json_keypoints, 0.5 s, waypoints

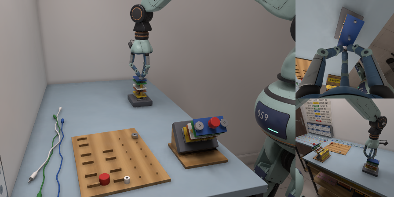R 424 -431 149, 1 0 -100, -98 17 -1, 10, tips 0 -12 147, 13 8 148, -9 6 146. Base. Camera 708 654 405, -26 -91 -32, -96 28 0
{"arm": {"points": [423.1, -430.9, 268.6, 438.5, -434.0, 148.7, 409.3, -428.8, 148.5], "thumb": [0.0, -12.3, 146.7], "index": [13.0, 8.3, 148.1], "middle": [-9.2, 5.5, 146.1]}, "base": [0.0, 0.0, 0.000]}

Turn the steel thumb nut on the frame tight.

{"arm": {"points": [424.1, -430.1, 270.6, 441.4, -434.7, 150.8, 408.6, -425.9, 150.5], "thumb": [0.0, -12.3, 147.0], "index": [10.7, 5.9, 147.4], "middle": [-19.1, 7.4, 150.1]}, "base": [0.1, 0.0, 0.000]}
